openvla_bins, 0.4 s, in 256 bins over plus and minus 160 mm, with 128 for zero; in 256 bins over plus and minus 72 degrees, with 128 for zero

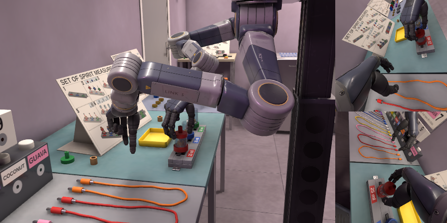R 43 66 1000, 3 96 29, -82 19 -53, 53, tips 15 13 125, 24 80 125, 6 80 126, -10 41 63, -22 39 57. L -98 86 832, 4 96 28, 27 26 -93, 46, tips 15 -16 124, 24 -77 125, 6 -77 125, -10 -40 66, -22 -39 60. Base. Camera 447, -4 -96 -28

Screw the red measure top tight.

129 128 129 126 71 111 140 128 128 128 128 128 128 128 128 128 128 128 130 128 128 129 128 128 128 128 128 128 122 128 128 128 128 128 128 128 128 128 128 128 128 128 128 128 128 128 128
